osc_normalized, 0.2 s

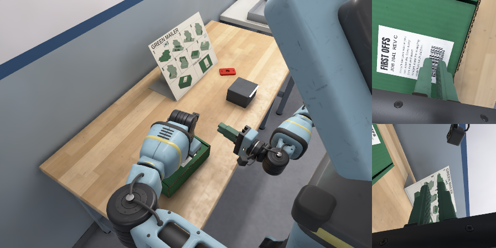R 419 -137 189, 100 1 3, -3 -1 100, 12. L 485 -16 101, 8 -14 -99, -100 -1 -7, 9. Base. Camera 151 356 834, 44 -49 -75, -75 -66 0

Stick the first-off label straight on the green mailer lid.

[0.000, 0.000, 0.000, 0.000, 0.000, 0.000, 0.78, -0.001, 0.000, 0.023, 0.000, 0.000, 0.000, 0.83, 0.000, 0.000, 0.000]
